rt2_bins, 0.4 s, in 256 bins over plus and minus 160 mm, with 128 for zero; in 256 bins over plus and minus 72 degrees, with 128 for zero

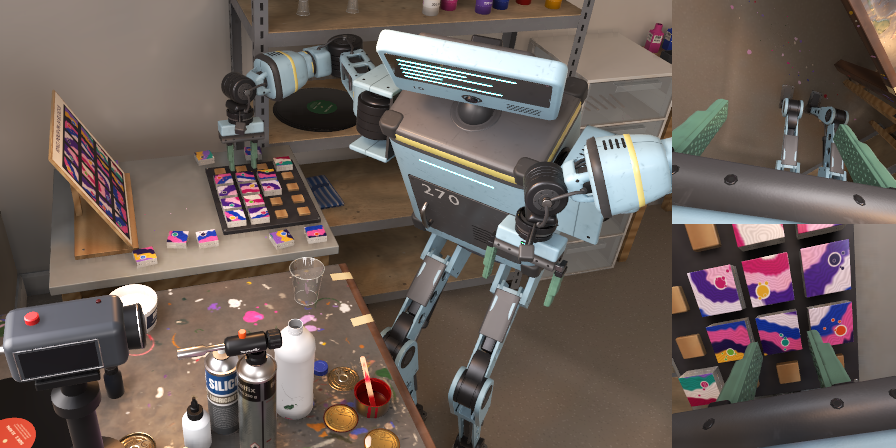R 143 -610 63, 8 10 -99, 82 -58 1, 48. L 324 219 212, 0 -2 -100, 0 -100 2, 110. Base. Camera 1334 479 1026, -68 -45 -58, -58 81 5

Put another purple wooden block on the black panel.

0 199 136 146 121 132 190 116 128 128 128 128 128 128 0 128 128 128
